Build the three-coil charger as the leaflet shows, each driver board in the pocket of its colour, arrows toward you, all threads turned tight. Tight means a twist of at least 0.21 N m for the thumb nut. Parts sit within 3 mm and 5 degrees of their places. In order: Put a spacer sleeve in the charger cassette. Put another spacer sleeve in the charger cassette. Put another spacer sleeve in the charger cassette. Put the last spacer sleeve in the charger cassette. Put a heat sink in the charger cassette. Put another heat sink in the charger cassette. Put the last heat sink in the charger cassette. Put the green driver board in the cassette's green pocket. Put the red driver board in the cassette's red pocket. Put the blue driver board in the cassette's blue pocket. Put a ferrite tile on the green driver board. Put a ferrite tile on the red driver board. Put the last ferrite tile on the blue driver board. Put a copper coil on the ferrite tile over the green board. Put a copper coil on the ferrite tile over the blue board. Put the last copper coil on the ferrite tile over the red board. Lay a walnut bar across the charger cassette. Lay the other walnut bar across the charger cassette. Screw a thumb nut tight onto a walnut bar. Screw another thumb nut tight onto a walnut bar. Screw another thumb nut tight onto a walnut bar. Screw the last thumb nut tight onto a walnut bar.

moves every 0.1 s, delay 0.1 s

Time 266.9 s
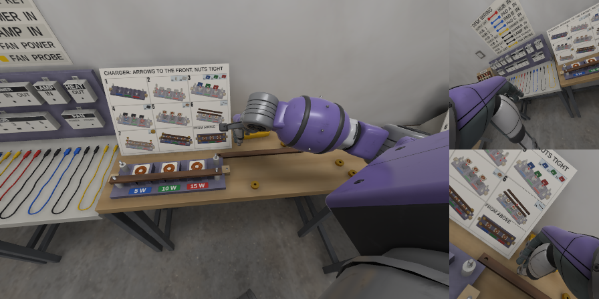C549 R514606353500600500487500599007t515536625i524559626m506558625r490540566e591564306 L404532217500600500553500415096t515512623i521394624m504394625r487393622e417530138 E468549

R517508503t500486500i500513500m500513500
R517508503
R516509502500501500500
R516508502
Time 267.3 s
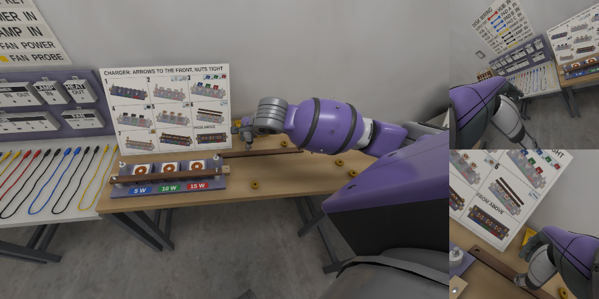C549 R522610354500600500488500599033t515523625i524571626m506571626r490540566e596560304 L404532217500600500553500415096t515512623i521394624m504394625r487393622e417530138 E468549

R517508503
R517509503
R517509502500501500500
R516508502
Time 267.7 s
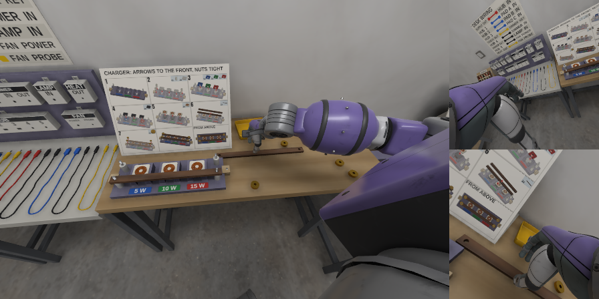C549 R529613356500600500489500599034t515522625i524572626m506571626r490540566e601554301 L404532217500600500553500415096t515512623i521394624m504394625r487393622e417530138 E468549

R516508503500501500500
R514507502
R508504501
hold
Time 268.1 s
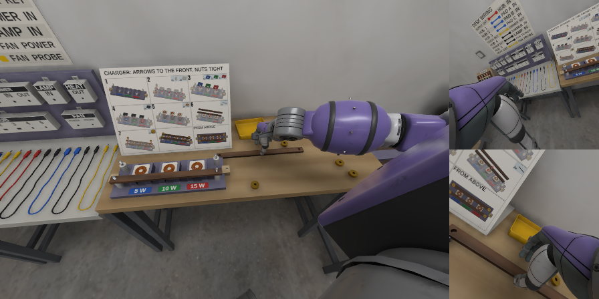C549 R534616356500600500490500599034t515522625i524572626m506571626r490540566e604550300 L404532217500600500553500415096t515512623i521394624m504394625r487393622e417530138 E468549

hold
R500505500
R500510500499500499500
R500512500
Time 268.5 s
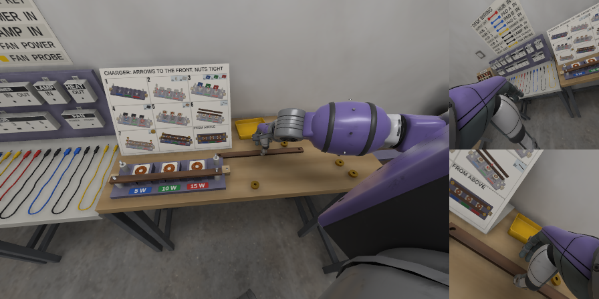C549 R535618356500600500490500599034t515522625i524572626m506571626r490540566e604551300 L404532217500600500553500415096t515512623i521394624m504394625r487393622e417530138 E468549

R500511500t500504500i500496500m500497500
R500509499t500507500i500494500m500494500
R500506500i500494500
Rt500505500i500494500m500494500
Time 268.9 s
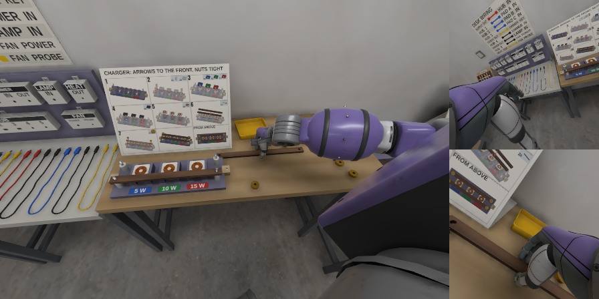C549 R535622356501600500490500599023t515528625i524566626m506566626r490540566e603554299 L404532217500600500553500415096t515512623i521394624m504394625r487393622e417530138 E468549

Rt500505500i500494500m500494500
Ri500494500m500494500
R500501500t500506498i500496498m500497498
Rt501516494i499493497m499494496r500500497
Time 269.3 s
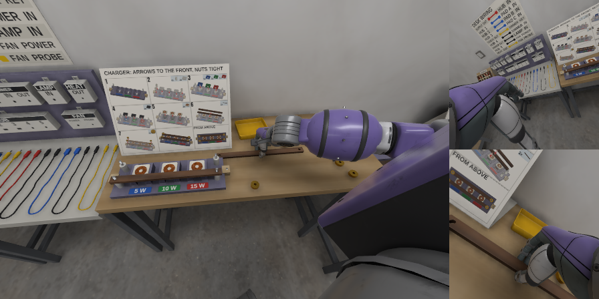C549 R535622357501600500490500599019t515529625i524562626m507562626r490540566e603554299 L404532218500600500553500415096t515512623i521394624m504394625r487393622e417530138 E468549

Rt503526491i498489496m499490495
Rt503527490i498488496m499489495r500500497
Rm500488495r500500497
R499499500r500500497
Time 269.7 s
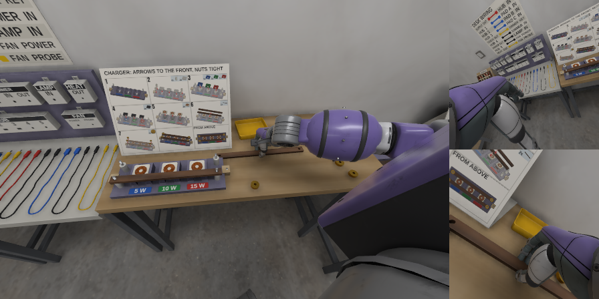C549 R535622356501600500490500599017t515531624i524562625m506563625r490540562e603554299 L404532217500600500553500415096t515512623i521394624m504394625r487393622e417530138 E468549

R496491500t503525491r500500497
R489483499r500501497
R474481499
R459484498r500501498
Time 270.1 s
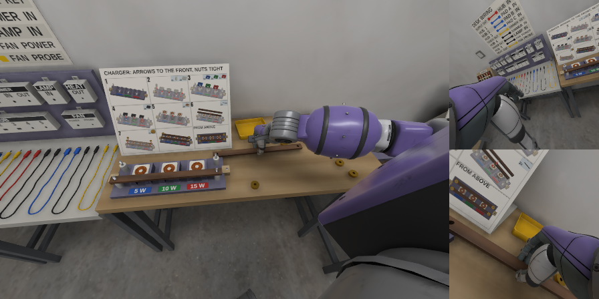C549 R529617356500600500490500599017t515531624i524562625m507563625r490541559e600557301 L404532218500600500553500415096t515512623i521394624m504394625r487393622e417530138 E468549

R452487498e463535515
R450488498r500501498e457531517
R451490497e455527515
R451491496e452523514
